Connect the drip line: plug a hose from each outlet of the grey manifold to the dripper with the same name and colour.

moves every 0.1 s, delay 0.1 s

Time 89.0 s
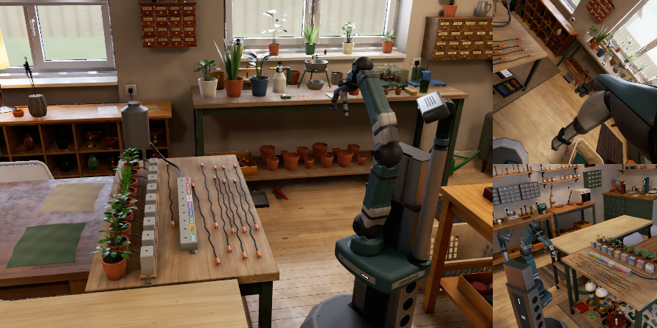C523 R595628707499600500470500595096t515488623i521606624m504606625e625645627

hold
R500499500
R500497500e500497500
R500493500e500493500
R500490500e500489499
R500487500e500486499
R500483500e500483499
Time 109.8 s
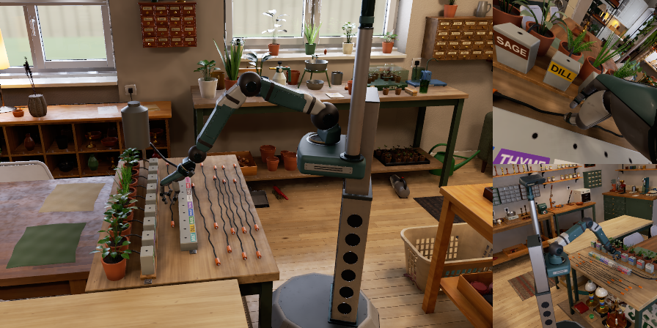C523 R417717669496599484400498508005t515532624i516561625m506544575e500595685

R500508493499500500500
R500503487498501500500
R501500479497501500500
R502499474496500501500
R503500470496500501500
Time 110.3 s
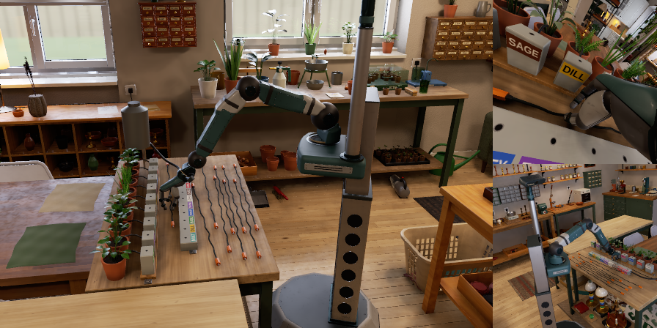C523 R417720660496598480400497508005t515532624i516561625m506544575e500599681

R504500469496499500500
R505500468497497500500
R505500469499496500500
R504500472499496500500
R503500476499496500500t500500501
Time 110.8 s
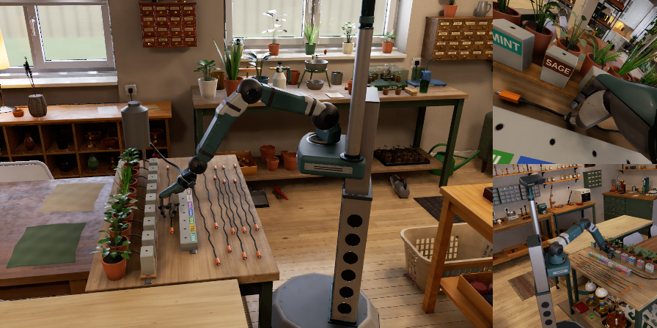C523 R419720646497597476400498504005t515532624i516561625m506544575e501600675

R503500482500497500500
R502500486500498500500
R501500492
hold
R501500499500500500500t501499500
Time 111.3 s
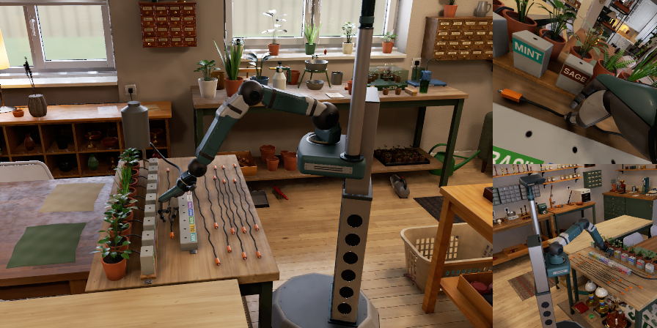C523 R420720638498597475400498500004t515533625i516561625m506544575e501601671

hold
R500501500
hold
R501500499
R505500495500499500500
R507500488500497500500
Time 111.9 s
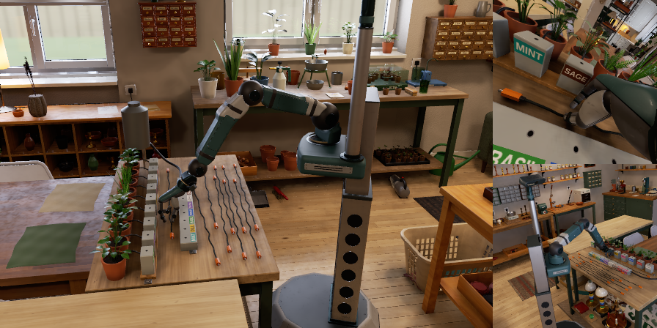C523 R421720638498597475400498500004t515533625i516561625m506544575e501600671

R507500480500496500500
R505500474500495500500
R504500471500495500500
R504500471500495500500t500499500
R504500474500496500500
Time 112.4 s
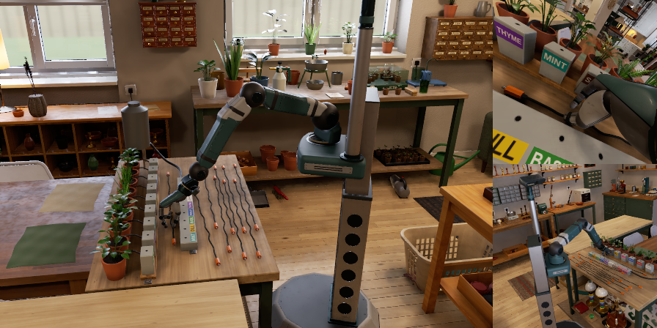C523 R424720626500597476400498492004t515533625i516561625m506544575e503601666

R503500478499497500500
R502500483499498500500
R501500488500498500500
hold
hold
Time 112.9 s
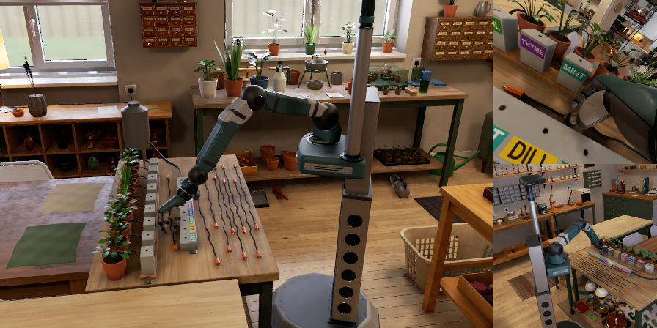C523 R425720617501597476401498488005t515532624i516561625m506544575e504603661

hold
R501500494499500500500
R501500488
R502500481498499500500
R503501477498498500500
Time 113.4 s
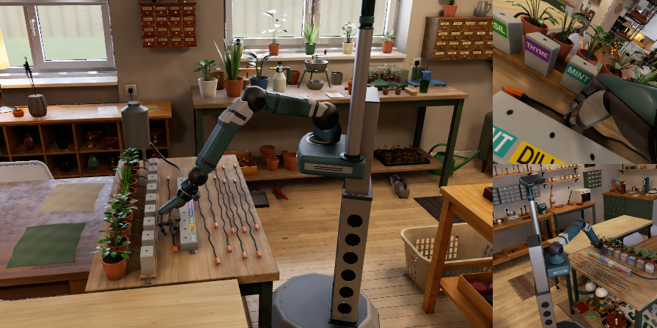C523 R425720612501597474401498487005t515532624i516561625m506544575e505604659

R503501474498498500500t501500500
R503500473498498500500
R503500475497499500500t501500500
R503501478
R502500482498499500500
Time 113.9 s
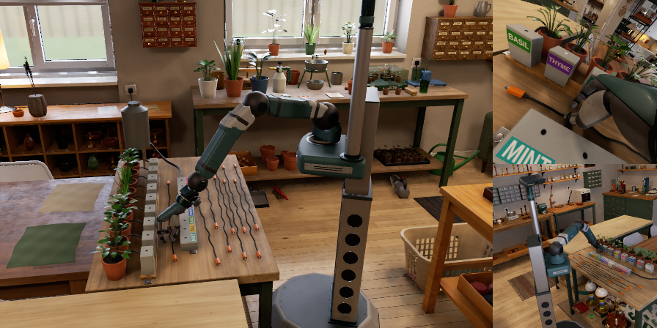C523 R427720599502595470401498484005t515532624i516561625m506544575e506608654

R502500487
R501500493
hold
hold
R500492503503497501500t500501500
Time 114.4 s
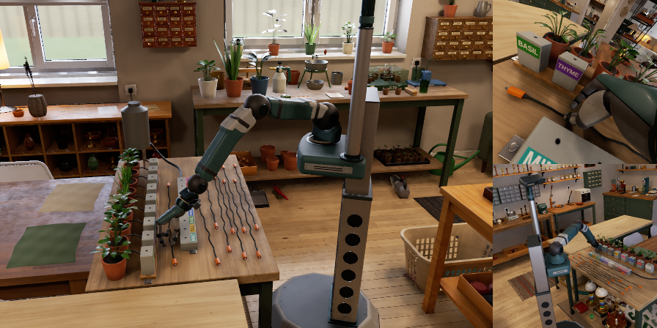C523 R427720596503595469401497484005t516532624i516561625m506544575e507609652

R500483508506493503500
R506474516508491505500t499500500
R514471525509490505500
R527475534509491505500
R537482542507494503500
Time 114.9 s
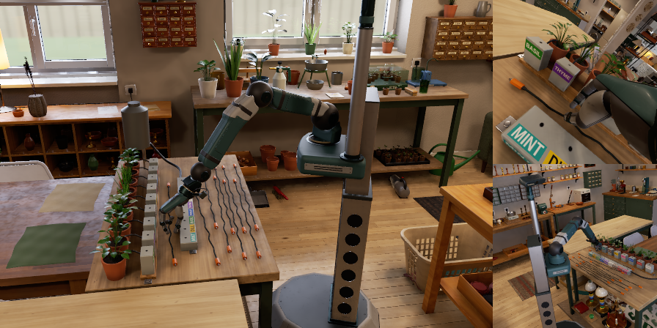C523 R431709604499598481405493470004t515533624i516561625m506544575e509598655

R544487546505497502500
R546489546504498501500
R546491547505499501500
R542492549505500501500
R533493555505501502500
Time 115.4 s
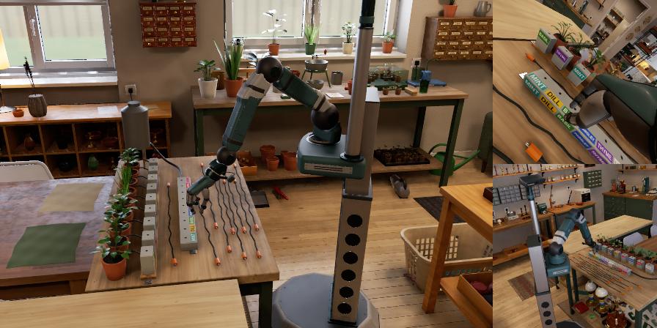C523 R454703629495599490407492464004t515533624i516561625m506544575e518577665

R522495560506503502500
R508498564507505501500
R497499566507506501500
R491500566507506501500
R489500566507507501500
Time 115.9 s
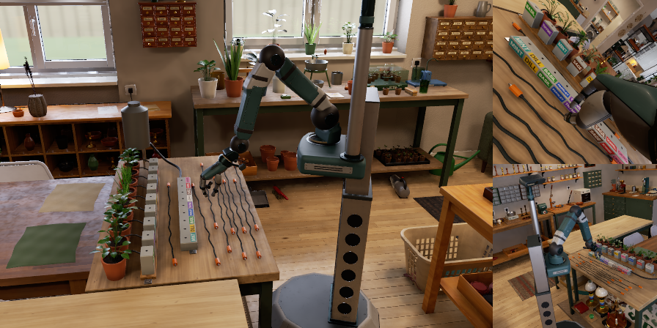C523 R460701660491600501405492470004t515533624i516561625m506544575e521569678

R486501566507507501500
R480501565507507500500
R468501559507506500500
R456500551506504500500
R447500541505503500500
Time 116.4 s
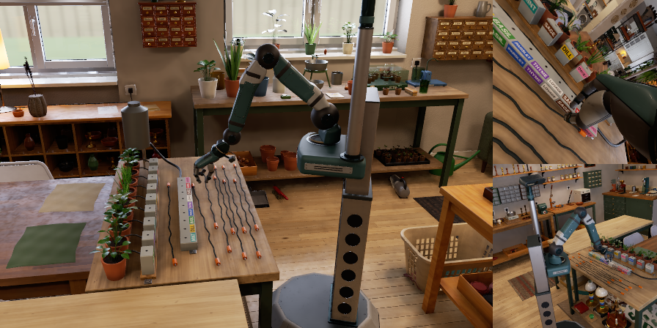C523 R448701692491599514402494480004t515533624i516561625m506544575e518570693

R443500534504502500500
R444500529503501500500
R447500526503500501500
R453502522503500501500
R460505519503499500500
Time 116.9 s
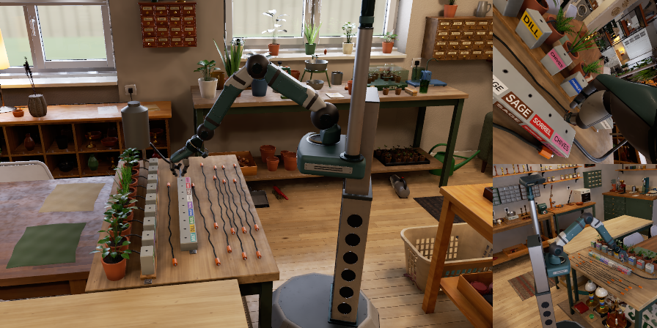C523 R418702709492597521402496482004t515533624i516561625m506544575e507584701

R470510516503498500500
R478513512504497501500
R488515508504497501500
R496513504503497500500
R499508502
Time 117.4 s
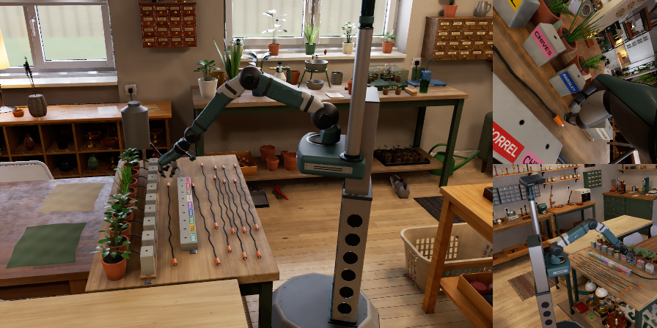C523 R408707714492596526403498478004t515533624i516561625m506544575e501593704

hold
R500500500
hold
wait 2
R501511499
R501522499
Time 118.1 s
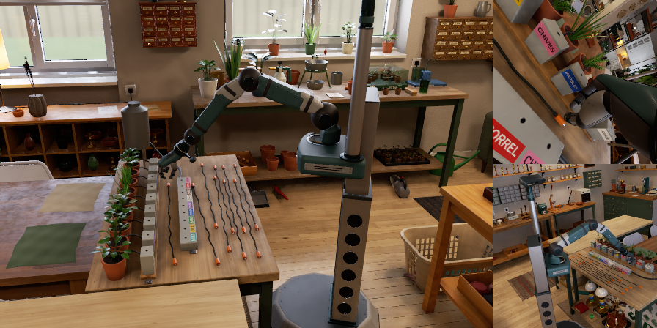C523 R408709715491596527403498477004t515533624i516561625m506544575e501595704

R500525499
R500521500
R501515500
R500509500
R500504500
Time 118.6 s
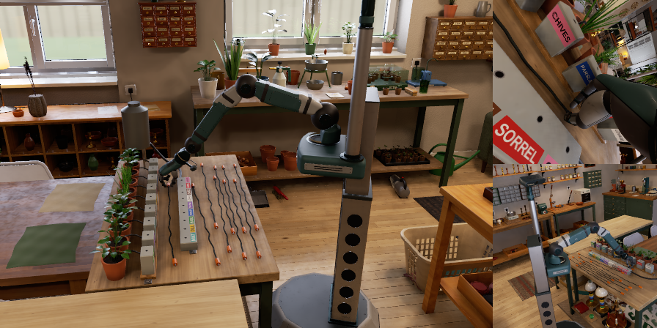C523 R408719714492596527403498477004t515533624i516561625m506544575e498602704

hold
hold
hold
Rt500505500i500496500
hold
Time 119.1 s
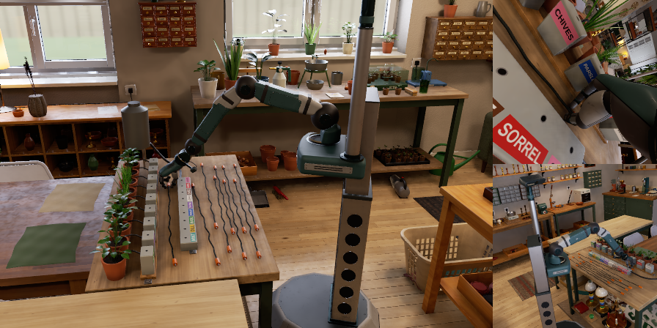C523 R408720714491596527403498477004t515533624i516561625m506544575e497603704

Ri500496500
Rt500505500i500496500
Ri500496500
Rt500502499i500497499
Rt501508498i501492498m500500498
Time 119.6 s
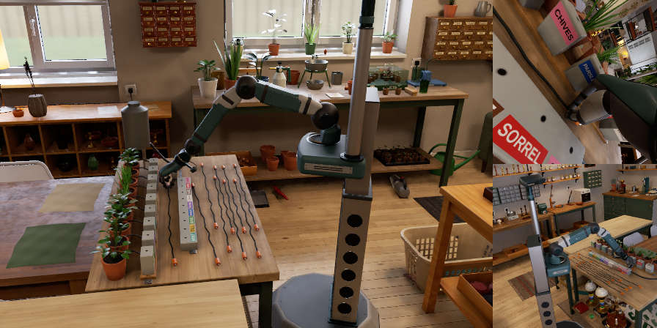C523 R408720714491596527403498477000t515538625i516557626m506544575e497603704

Rt501512496i502488496m500500497
Rt501513496i502487496m500500497
Rm500500497
Rm500500497
Rm500500497
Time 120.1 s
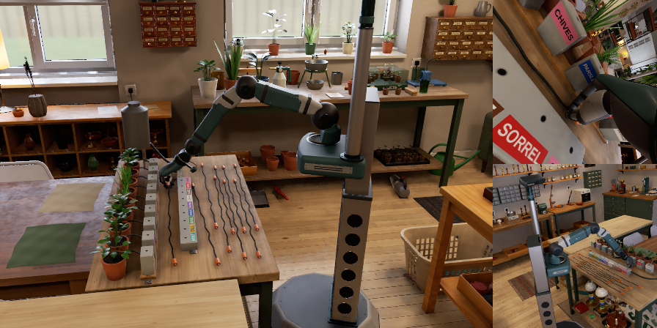C523 R408720714491596527403498477000t515538625i516555626m506544571e497603704

Rm500500497
R500500500
R500495500m500500497
R500489499
R500481499m500500497
R502476498
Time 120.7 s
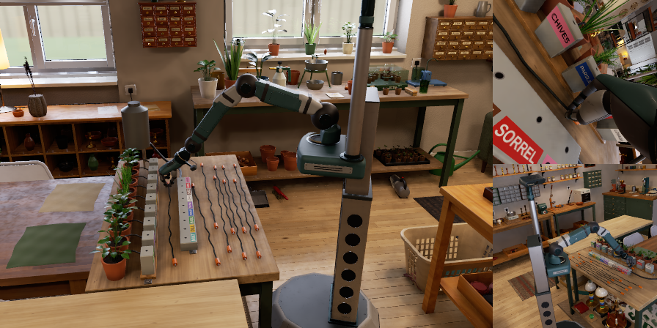C523 R408717714491596527403498477000t515538625i516555626m506544566e498601704

R506471497499500500500
R512468497499501500500m500501498
R521468496498502500500
R529471494497503500500
R536479493496504499500
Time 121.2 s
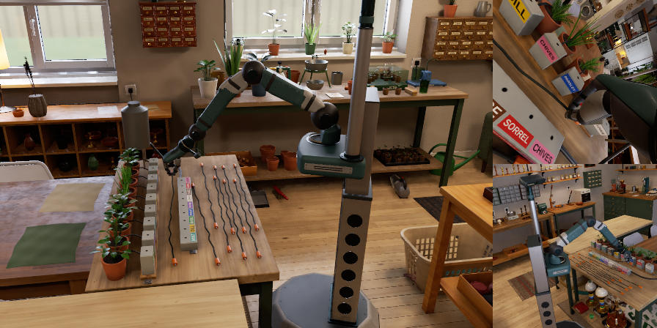C523 R415702712491596525402497479000t515538625i516555626m506545563e504587703

R540488492496504499500
R541498492496504499500
R541505491496504499500
R541510491496504499500
R541512490496503499500
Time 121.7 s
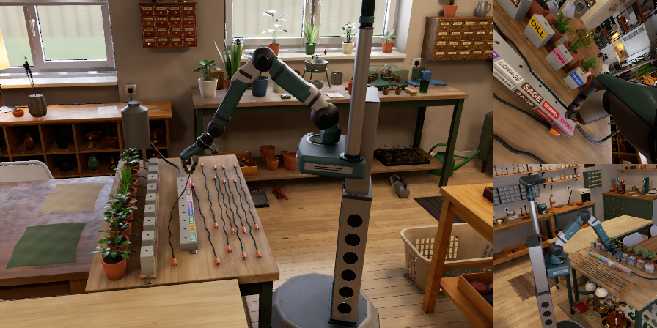C523 R436699708493598518401496486000t515538625i516555626m506545563e514574701

R540513491496503499500
R537515491497503499500
R532518493497503499500
R526521494497502499500
R518522496
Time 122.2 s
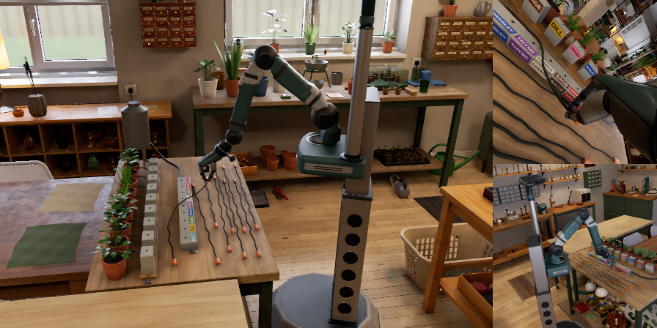C523 R455707703495599513400496492000t515538625i516555626m506545563e516572700

R511522497499501499500
R506521498
R503518499
R502514500
R501510500
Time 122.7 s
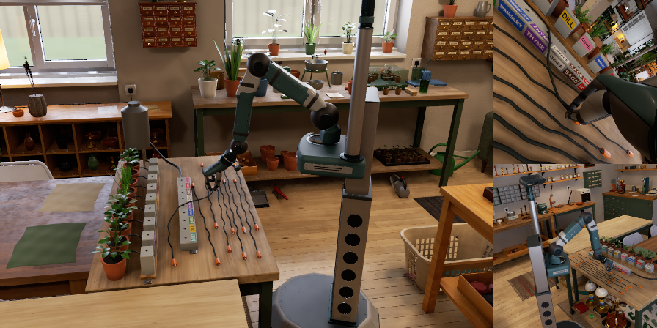C523 R460718702496599511400497493000t515538625i516555626m506545563e509580700

hold
hold
hold
R500500500
R499500501
R498499506499502501500
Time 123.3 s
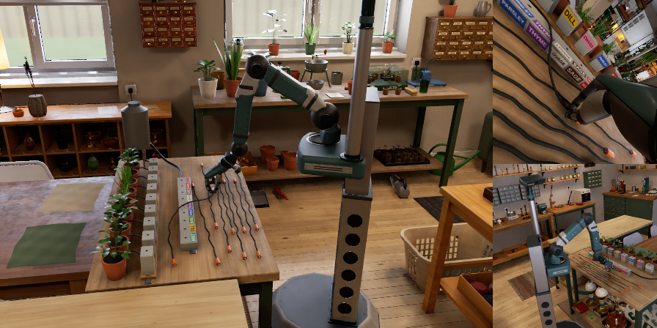C523 R460719702496599511400497493000t515538625i516555626m506545563e508581700

R497498512499505501500
R497499517498506500500
R496500519498506500500
R497501517499505500500
R498501513499504500500
